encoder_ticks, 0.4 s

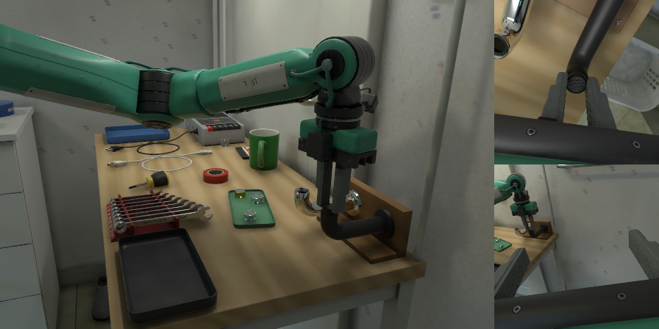R joints 37 22 -14 113 -99 60 -29, 613 -75 321, 40 91 -7, 92 -39 8, 110. L joints 49 59 -35 84 -113 105 73, 605 527 102, 0 0 -100, 87 -49 0, 21. Torso joints 595. Camera 718 -48 354, -38 87 -32, 91 41 1
2465,2300,1883,3339,922,2734,1719,110,2608,2715,1648,3004,766,3241,2877,21,595

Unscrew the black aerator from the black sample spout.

2465,2300,1884,3339,922,2734,1719,110,2613,2714,1640,3002,771,3244,3444,0,595
